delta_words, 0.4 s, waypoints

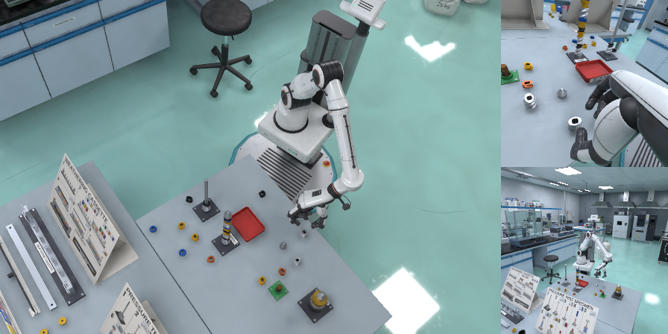R 359 1761 858, -6 92 -40, -99 0 17, 26, tips 23 34 154, 24 99 156, 8 62 105, -14 57 93, -30 55 84. Base. Camera 1805, 6 84 54, 100 -8 0

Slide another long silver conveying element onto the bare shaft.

R left 3 down 39 near 19 tipaway 0 close 8t501506500i501493500m500500500l500500500
